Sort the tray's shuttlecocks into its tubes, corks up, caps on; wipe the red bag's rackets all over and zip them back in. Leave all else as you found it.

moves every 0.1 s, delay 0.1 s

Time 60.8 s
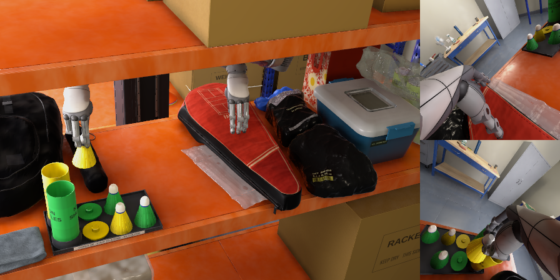C534 R422701545500600493503493400018t515530634i527564636m507565635r489546561e360673637 L529721613500600500485500599104t509510633i525388635m506387635r489387631e575703705

R466500486t501513497
R470502488t500513497
R475501491t500513497
R487499496t500513497
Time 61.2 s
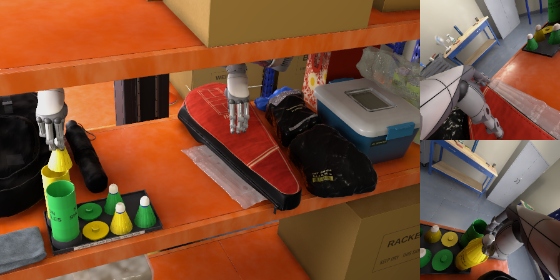C534 R408701539500600493503493400018t515530634i526564636m507565635r489546560e356672640 L529721613500600500485500599104t509510633i525388635m506387635r489387631e575703705

Rt500513497m500496499
Rt500513497
Rt500513497
Rt500513497
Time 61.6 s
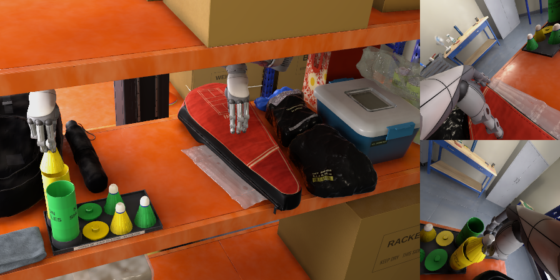C534 R404701538500600493503493400018t515530634i526564636m507565635r489546560e356672641 L529721613500600500485500599104t509510633i525388635m506387635r489387631e575703705

R503501501t500513496
R506503500t500513496
R506507500t500513496
R503513500t500513497
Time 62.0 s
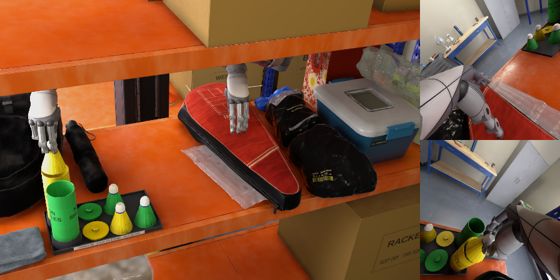C534 R405702537500600493503493400018t515530634i526564636m507565635r489546560e356673640 L529721613500600500485500599104t509510633i525388635m506387635r489387631e575703705

R500522501t500513497
R500528502t500512497
R500528502t500513497
R500524502t500513497
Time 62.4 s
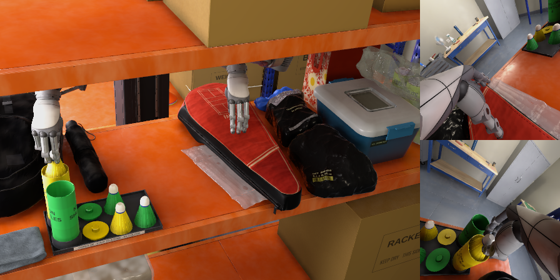C534 R406711537500600493503493400018t515530634i526564636m507565635r489546560e355675640 L529721613500600500485500599104t509510633i525388635m506387635r489387631e575703705

R500513502t500513497
Rt500513497
Rt500513497
Rt500513497
